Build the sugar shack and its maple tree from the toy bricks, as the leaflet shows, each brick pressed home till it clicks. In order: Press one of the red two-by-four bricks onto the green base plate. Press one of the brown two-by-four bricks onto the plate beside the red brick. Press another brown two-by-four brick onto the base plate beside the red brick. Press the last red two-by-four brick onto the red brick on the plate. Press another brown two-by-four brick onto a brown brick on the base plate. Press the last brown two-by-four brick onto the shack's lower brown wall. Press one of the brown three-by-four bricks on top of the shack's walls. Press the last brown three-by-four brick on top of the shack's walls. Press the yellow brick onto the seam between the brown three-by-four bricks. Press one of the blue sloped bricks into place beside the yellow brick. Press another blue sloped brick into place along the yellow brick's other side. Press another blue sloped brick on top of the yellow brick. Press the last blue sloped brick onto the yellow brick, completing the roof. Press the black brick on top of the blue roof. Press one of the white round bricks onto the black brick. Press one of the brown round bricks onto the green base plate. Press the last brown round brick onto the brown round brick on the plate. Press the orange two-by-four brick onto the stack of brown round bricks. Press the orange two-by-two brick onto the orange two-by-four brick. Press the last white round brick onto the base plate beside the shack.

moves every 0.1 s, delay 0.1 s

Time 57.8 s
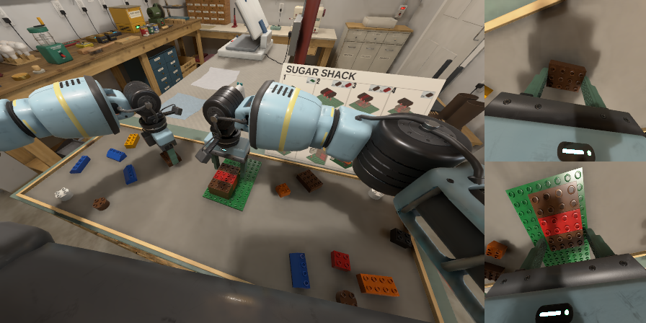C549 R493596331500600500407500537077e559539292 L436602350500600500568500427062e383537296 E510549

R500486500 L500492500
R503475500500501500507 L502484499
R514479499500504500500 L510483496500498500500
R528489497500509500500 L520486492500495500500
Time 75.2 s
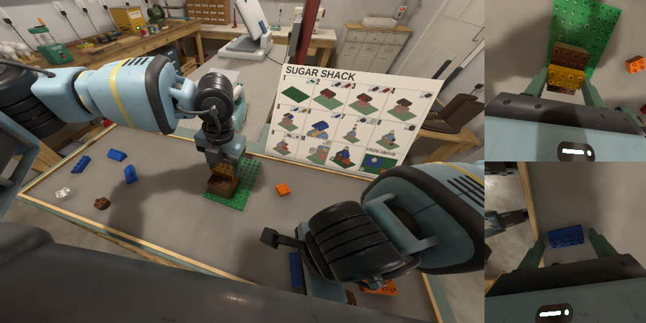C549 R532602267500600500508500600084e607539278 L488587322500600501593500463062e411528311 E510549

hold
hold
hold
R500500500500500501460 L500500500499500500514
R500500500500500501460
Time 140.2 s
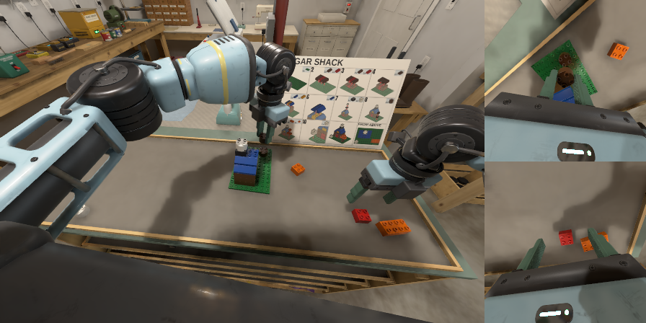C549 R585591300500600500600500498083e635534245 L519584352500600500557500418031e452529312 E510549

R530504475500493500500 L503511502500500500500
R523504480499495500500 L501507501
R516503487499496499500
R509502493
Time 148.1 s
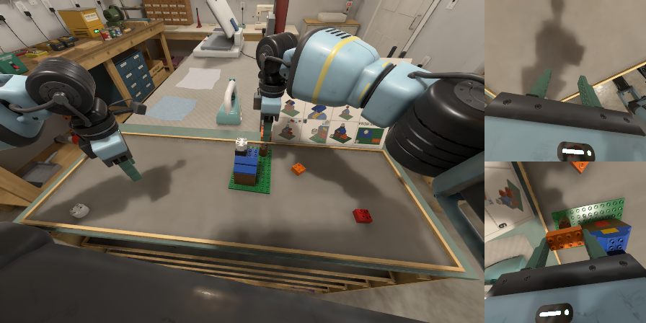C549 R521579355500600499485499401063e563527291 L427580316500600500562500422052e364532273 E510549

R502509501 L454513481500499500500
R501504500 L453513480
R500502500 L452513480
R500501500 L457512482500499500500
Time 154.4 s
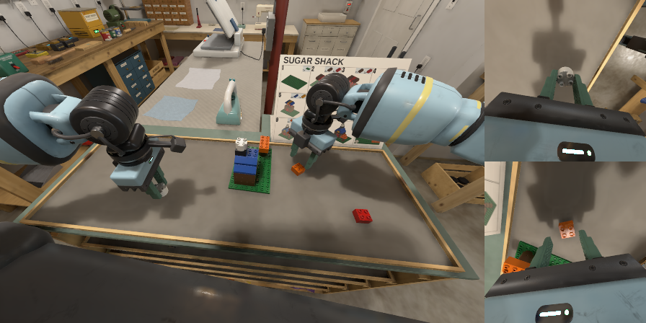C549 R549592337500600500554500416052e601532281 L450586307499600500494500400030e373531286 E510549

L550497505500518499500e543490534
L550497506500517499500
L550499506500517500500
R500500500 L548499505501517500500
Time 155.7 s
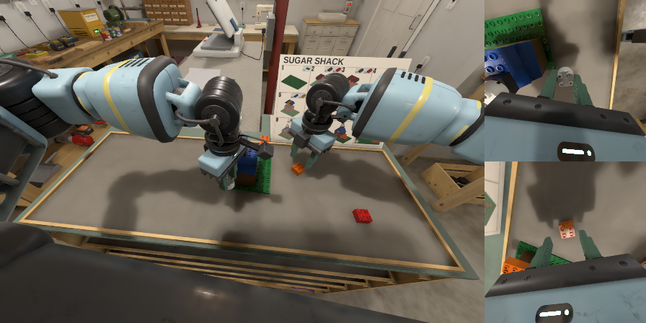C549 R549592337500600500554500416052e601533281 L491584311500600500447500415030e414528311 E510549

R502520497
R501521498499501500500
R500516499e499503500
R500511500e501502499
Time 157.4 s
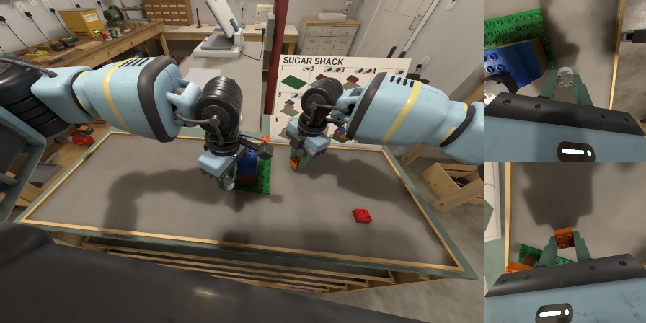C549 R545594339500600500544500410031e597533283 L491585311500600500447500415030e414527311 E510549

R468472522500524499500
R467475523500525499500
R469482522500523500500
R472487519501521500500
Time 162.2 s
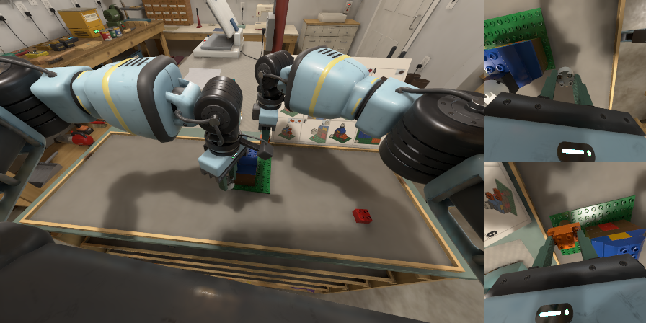C549 R522586355500600500484500401045e565531292 L491584311500600500447500415030e414527311 E510549

R513478500 L510481502
R528488500 L521486505
R543493500 L532488509
R551495500 L540487510
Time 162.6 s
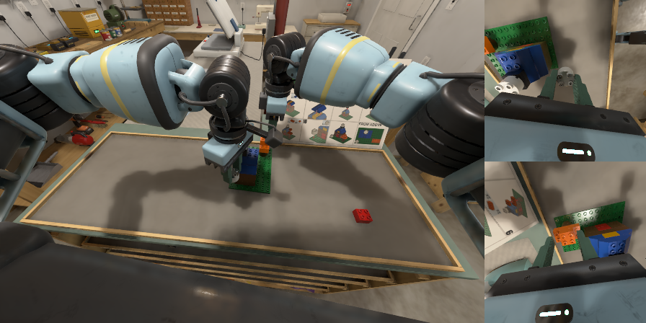C549 R528577355500600500484500401045e570526291 L496577312500600500447500415030e419524312 E510549

R554499500 L543490510e541490502
R552503500 L541497509e542495501
R542506500e527500491 L530512507
R531507499e519501493 L517527504
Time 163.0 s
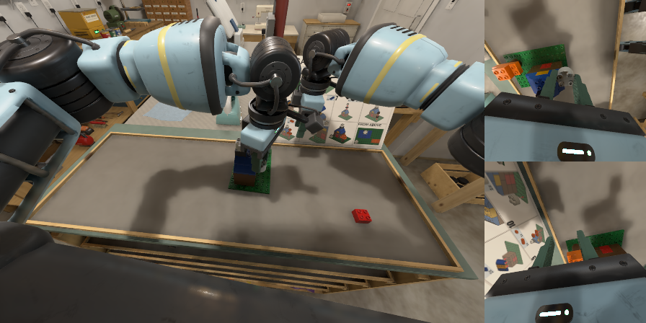C549 R550576355499600500484500401045e586526287 L513572316500600499447499415030e437520313 E510549

R519501501 L507532503
R511507500 L501538500
R505502500 L500529500
L500519500
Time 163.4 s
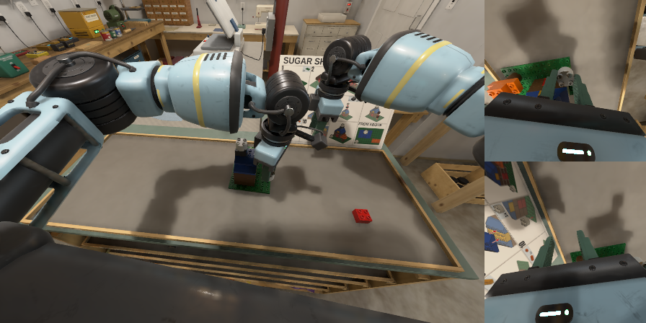C549 R560579354499600500484500401045e592527285 L518587318500600499447499415030e442528314 E510549

L500512499
L500507500
L500503500
L500501500
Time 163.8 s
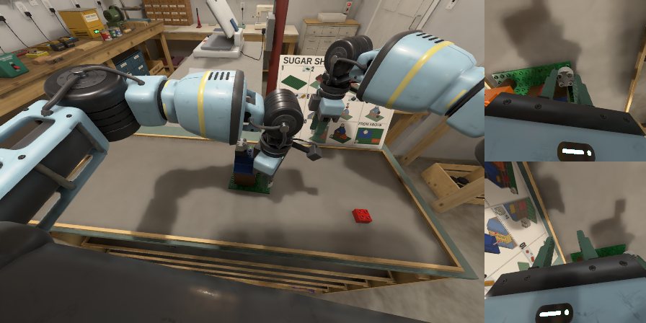C549 R561579354500600500484500401045e593527285 L518593318500600500447500415030e442531314 E510549

hold
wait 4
L499503501
L498507502
L498510502
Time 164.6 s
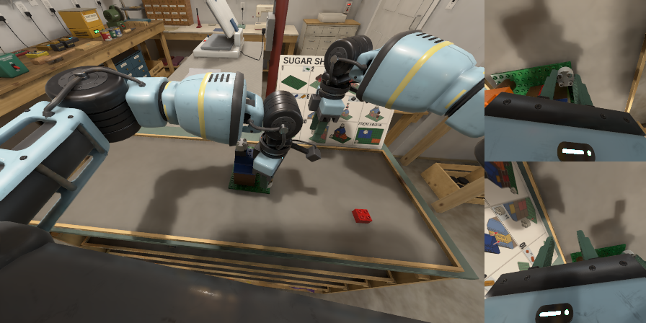C549 R561579354500600500484500401045e593527285 L518594318500600500447499415030e442531314 E510549

L499510501
L500509500
L500508500
L500506501
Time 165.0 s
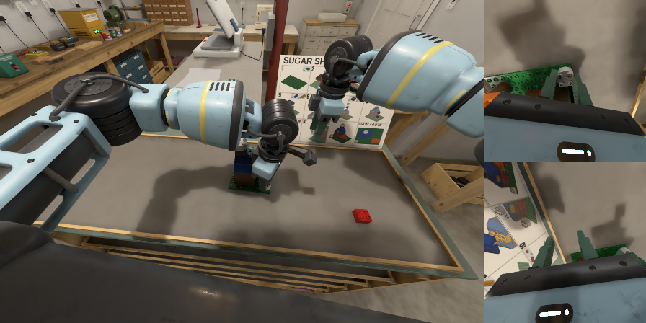C549 R561579354500600500484500401045e593527285 L518598318500600500447499415030e441534314 E510549

L500503502
L499501500
hold
L499500498
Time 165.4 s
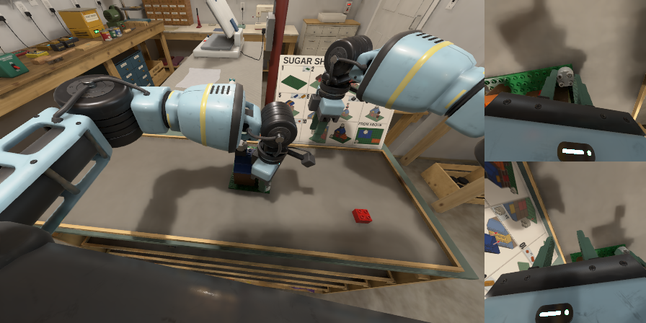C549 R561579354500600500484500401045e593527285 L517599319500600500447500415030e441535314 E510549

L500500497
L502500499
hold
L501500501
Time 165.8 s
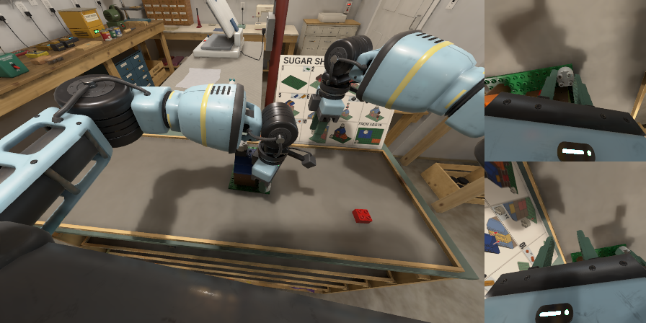C549 R561579354500600500484500401045e593527285 L518599318500600500447499415030e442535314 E510549

L500501502
L500506502
L500510501
L500511501
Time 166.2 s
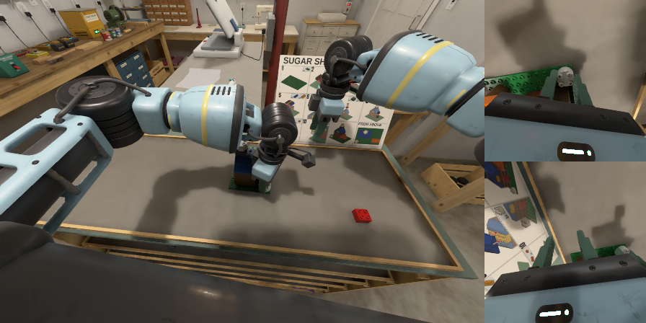C549 R561579354500600500484500401045e593527285 L518600319500600499447499415030e442535315 E510549

L500511501
hold
R501501502 L500510501
L500506501
L500502501
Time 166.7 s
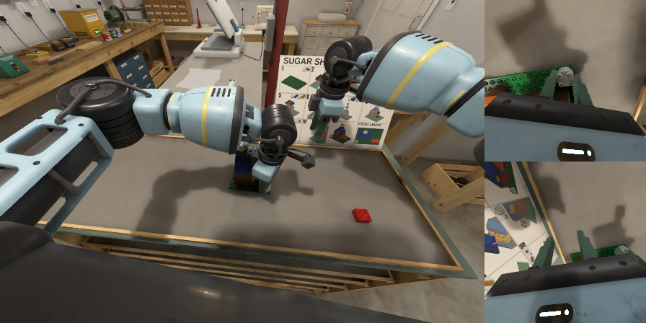C549 R561579354500600500484500401045e593527285 L518600319500600500447500415030e442536315 E510549

L500501501
hold
hold
hold
L500501500500500500514
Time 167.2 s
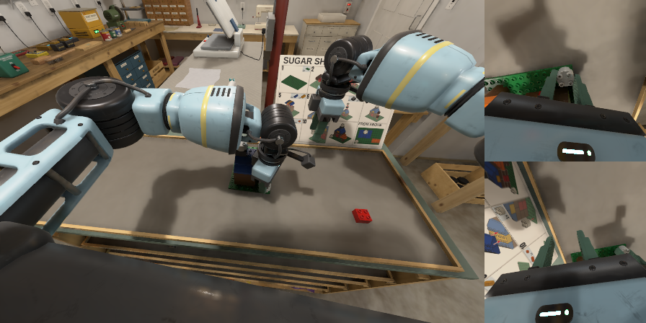C549 R561579354500600500484500401045e592527285 L518600318500600499447500415030e441535314 E510549

hold
hold
R500500500
hold
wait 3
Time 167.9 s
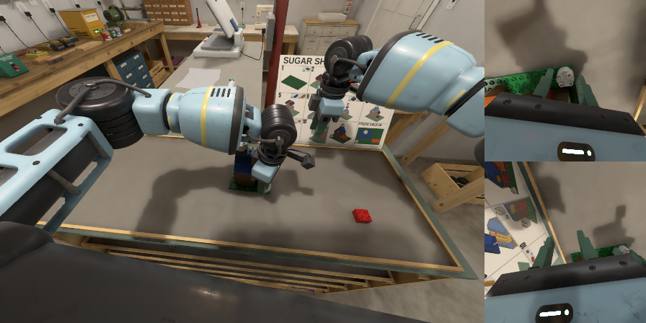C549 R561579354500600500484500401045e592527285 L518600318500600499447500415044e441535314 E510549

L500497500
L500485500
L500474500
L500476494
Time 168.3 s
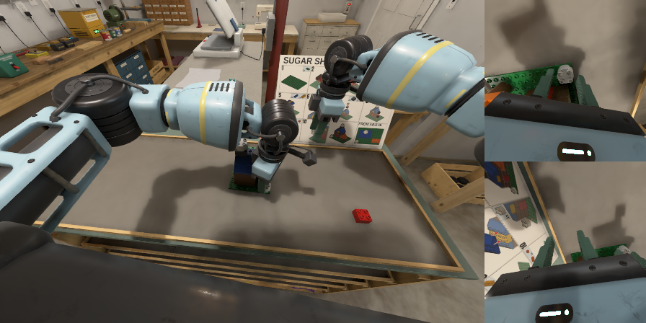C549 R561579354500600500484500401045e592527285 L518596318500600500447500415044e441534314 E510549

L501484486
L501486478
L502485473
L502485471
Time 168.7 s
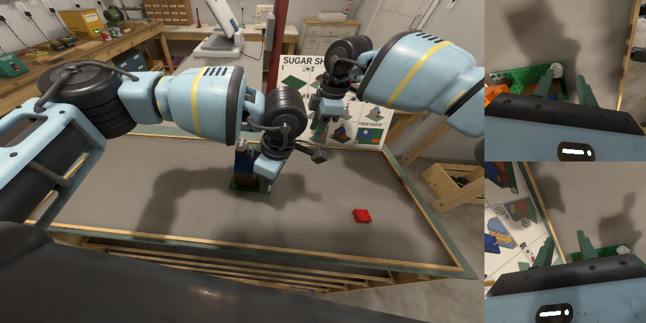C549 R561579354500600500484500401045e592527285 L518588311500600500447500415044e441529314 E510549

L502486470
L502489470
L502492473
L501496481e506492498
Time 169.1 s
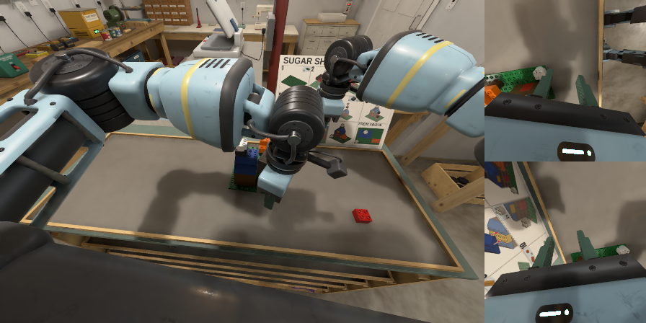C549 R561579354500600500484500401045e592527285 L519582298500600500447500415044e443525313 E510549

L501498488500500500500e503495499
Le503497499
hold
L500500500
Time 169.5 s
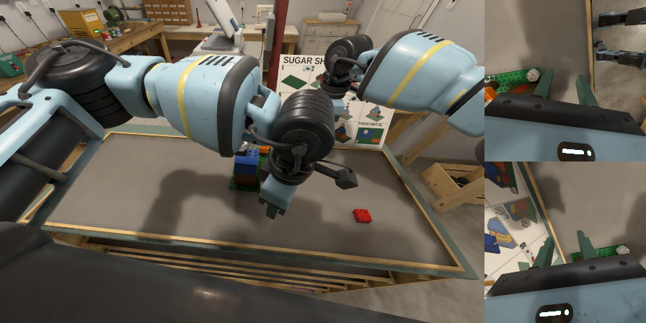C549 R561579354500600500484500401045e592527285 L519581293500600500447500415044e445523312 E510549

hold
hold
hold
hold
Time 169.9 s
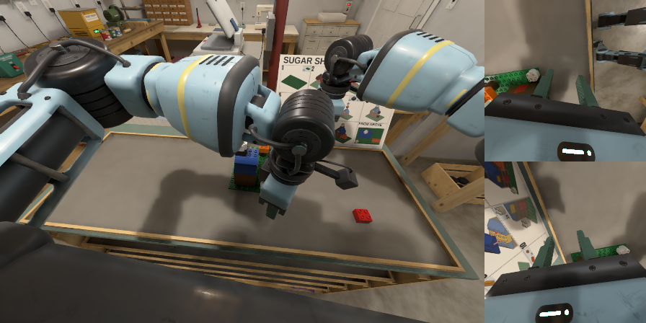C549 R561579354500600500484500401045e592527285 L519581293500600500447500415044e445522312 E510549

hold
hold
hold
hold
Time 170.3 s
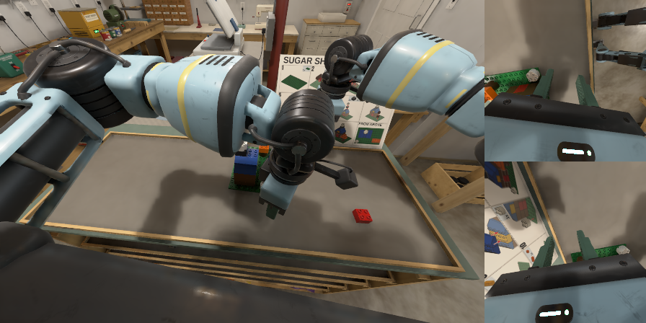C549 R561579354500600500484500401045e592527285 L519581293500600500447500415044e445522312 E510549

done
